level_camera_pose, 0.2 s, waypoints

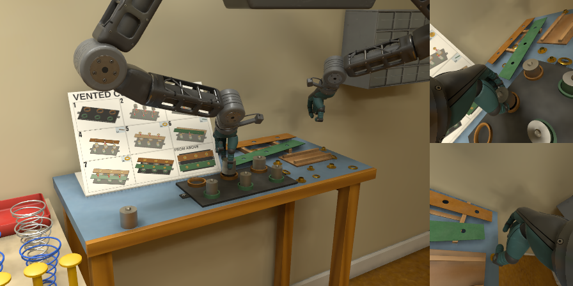R 358 389 1450, 1 100 1, -13 -1 99, 21, tips 16 22 106, 17 72 107, 6 43 74, -10 40 66. L 42 445 1177, 1 100 0, 13 0 -99, 33, tips 15 -23 124, 24 -72 126, 5 -71 125, -10 -43 55. Base. Camera 500, 0 31 95, 100 0 0
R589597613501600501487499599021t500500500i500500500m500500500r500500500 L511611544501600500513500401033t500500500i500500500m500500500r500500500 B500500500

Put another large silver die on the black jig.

L511613544501600500513500401018t502474492i498515496m500512496
